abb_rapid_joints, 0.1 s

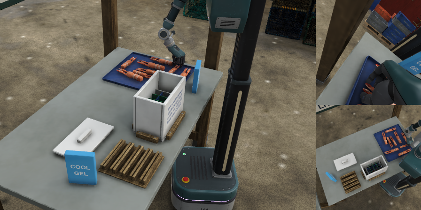R joints 49 68 -114 83 109 -57 -153, 197 -389 19, 0 1 -100, -90 43 1, 10, tips 15 29 124, 15 65 126, 6 43 74, -10 40 66, -22 39 60. Torso joints 833. Base. Camera 315 1521 1063, 0 -81 -58, -100 -3 4
MoveAbsJ [49.1,67.8,-114.2,83.0,108.8,-56.9,-153.4], vmax, fine, tool0;
g_MoveTo 10.2;
Set_thumb [15.0,29.1,124.4];
Set_index [15.0,65.5,125.9];
Set_middle [6.5,43.1,73.8];
Set_ring [-9.8,40.3,65.9];
Set_little [-21.6,38.9,59.5];
Set_torso [832.6];
Set_base [0.0,0.0,0.0];

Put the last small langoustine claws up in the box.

MoveAbsJ [49.0,67.7,-114.2,82.9,108.6,-56.4,-153.3], vmax, fine, tool0;
g_MoveTo 0.0;
Set_thumb [15.0,34.1,123.4];
Set_index [15.9,59.5,124.9];
Set_middle [6.5,43.1,70.8];
Set_ring [-9.8,40.3,62.9];
Set_little [-20.6,39.9,57.5];
Set_base [-0.1,0.0,0.0];
